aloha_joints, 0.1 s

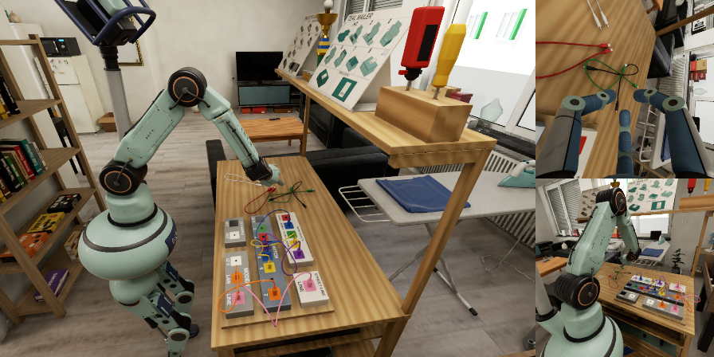R joints 3 32 115 93 45 -90, 546 150 1007, 41 69 -60, 87 -10 48, 30, tips 0 -23 147, 20 12 146, -20 12 146. Torso joints 316. Base. Camera 351 -819 1580, 14 85 -50, 99 -16 0
[0.050, 0.557, 2.002, 1.625, 0.790, -1.566, 0.21, 0.000, -0.023, 0.147, 0.020, 0.012, 0.146, -0.020, 0.012, 0.146, 0.316, 0.000, 0.000, 0.000]

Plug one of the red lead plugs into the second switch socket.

[-0.053, 0.632, 2.036, 1.903, 0.783, -1.702, 0.21, 0.000, -0.023, 0.147, 0.020, 0.012, 0.146, -0.020, 0.012, 0.146, 0.316, 0.000, 0.000, 0.000]
